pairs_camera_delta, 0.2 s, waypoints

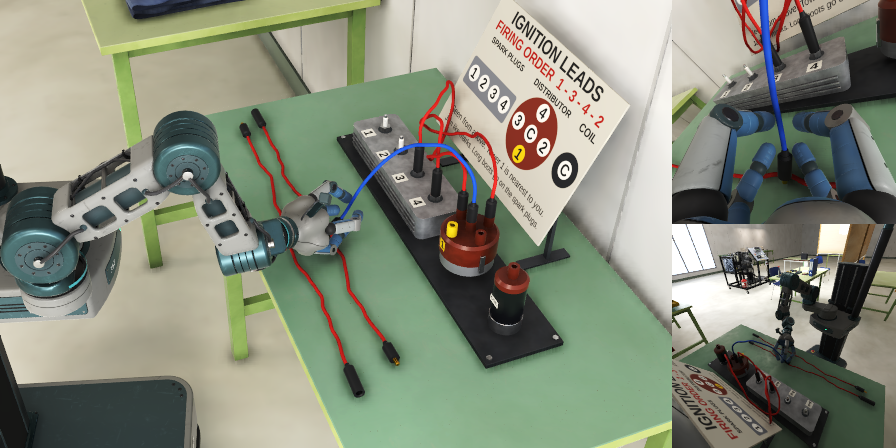R 16 -20 1766, 64 -21 74, -1 96 28, 36, tips 0 -28 157, 27 0 157, 0 28 158, -28 0 157. Base. Camera 1204, 0 -76 -65

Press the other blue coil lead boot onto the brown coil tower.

position x=-1 y=+0 z=+0 grip=-7 thumb thumb_x=+0 thumb_y=+5 thumb_z=+0 index index_x=-4 index_y=+0 index_z=+0 middle middle_x=+0 middle_y=-6 middle_z=+0 ring ring_x=+4 ring_y=+0 ring_z=+0 | base forward=+0 left=+0 turn_left=+0.0
